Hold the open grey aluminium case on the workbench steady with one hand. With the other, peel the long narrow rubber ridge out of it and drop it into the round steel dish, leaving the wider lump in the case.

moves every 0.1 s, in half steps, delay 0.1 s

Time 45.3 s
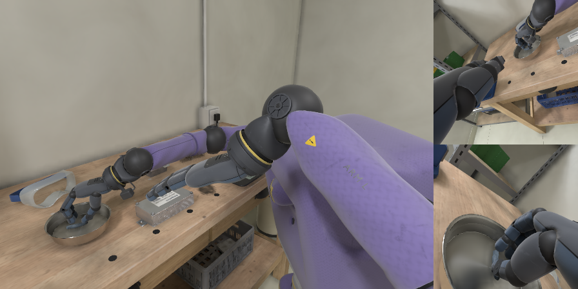C520 R414599391466594493408465480016t517525605i526556606m507556606e498569459 L497558339491600502597509479026t551412564i526370585m507370585e562554279

Rt500498500i500502500m500502500
Rt500495500i500505500m500505500
hold
hold
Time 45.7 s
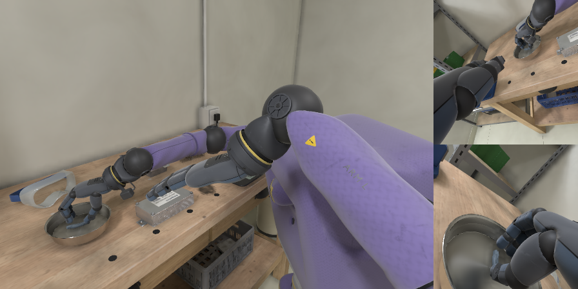C520 R414599391466594493408465480024t516521605i526560606m507560606e498569459 L497558339491600502597509479026t551412564i526370585m507370585e562554279

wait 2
Rt501497500i500502500m500502500
R503494503t501495500i500505500m500505500
R503492503t500497500i500502500m500502500
R503480503t500495500i500505500m500505500
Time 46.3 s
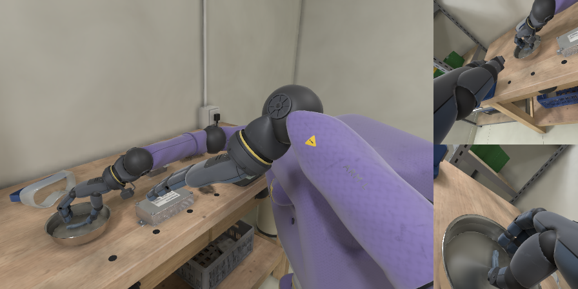C520 R414598391466594493408465480036t517515605i526566606m507566606e498569459 L497558339491600502597509479026t551412564i526370585m507370585e562554279

R503468503t500498500i500502500m500502500
R506452504t500496500i500504500m500504500
R509440507e501466497
R515432512
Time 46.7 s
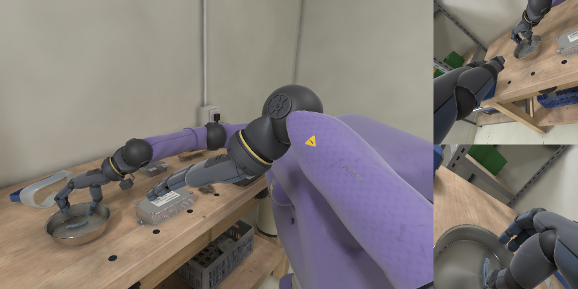C520 R415591391466594493408465480041t517512605i526569606m507569606e499566459 L497558339491600502597509479026t551412564i526370585m507370585e562554279

R523428517
R527432522
R527440522
R521454518
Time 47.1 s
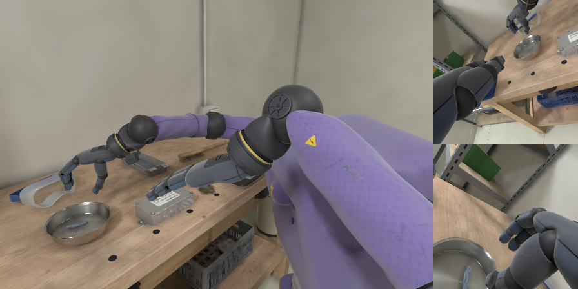C520 R420575395466594493408465480044t517511605i526570606m507570606e498557465 L497558339491600502597509479026t551412564i526370585m507370585e562554279

R515468514
R510484509
R506492504
R503496503
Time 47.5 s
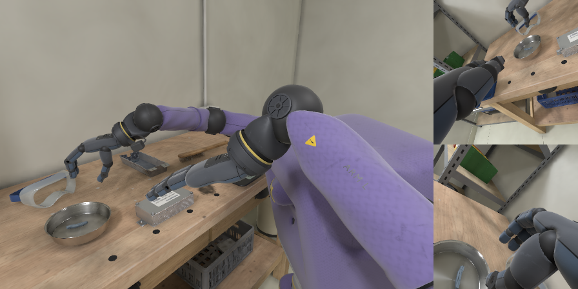C520 R421571396466594493408465480044t517511605i526570606m507570606e498555467 L497558339491600502597509479026t551412564i526370585m507370585e562554279

hold
hold
hold
hold
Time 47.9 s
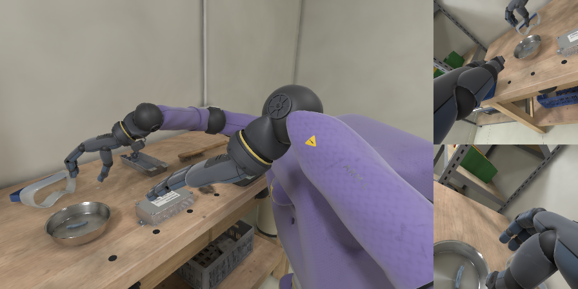C520 R421571396466594493408465480044t517511605i526570606m507570606e498555467 L497558339491600502597509479026t551412564i526370585m507370585e562554279

hold
hold
hold
hold
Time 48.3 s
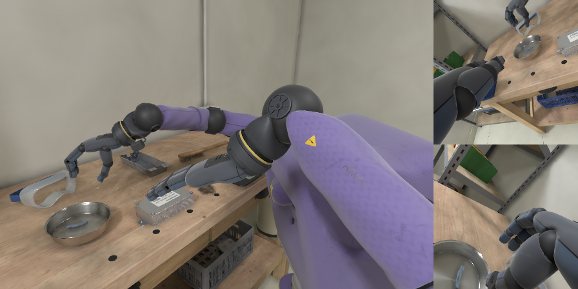C520 R421571396466594493408465480044t517511605i526570606m507570606e498555467 L497558339491600502597509479026t551412564i526370585m507370585e562554279

done
